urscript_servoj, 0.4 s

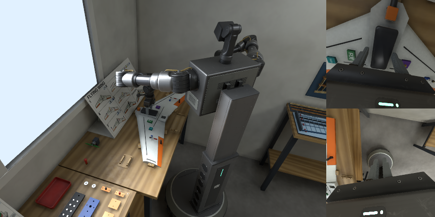R joints 95 43 -118 126 -68 -11 12, 403 -286 171, 0 0 -100, -37 -93 0, 12. L joints 73 41 -103 105 -69 -19 18, 445 286 69, 1 0 -100, 72 -69 0, 65. Torso joints 909. Base. Camera -759 759 1116, 70 -35 -62, -41 -91 4
servoj([1.6614, 0.7479, -2.0543, 2.2029, -1.1863, -0.1907, 0.2063]) # right
rq_move(228) # right
servoj([1.2755, 0.7202, -1.8033, 1.8344, -1.2077, -0.3326, 0.3147]) # left
rq_move(104) # left
set_torso([0.909])
set_base([0.000, 0.000, 0.0000])

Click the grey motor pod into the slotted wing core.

servoj([1.6622, 0.7474, -2.0540, 2.2031, -1.1868, -0.1898, 0.2071]) # right
servoj([1.3152, 0.9604, -1.8343, 2.0684, -1.2183, -0.4237, 0.0269]) # left
rq_move(146) # left
set_base([0.000, 0.000, 0.0003])
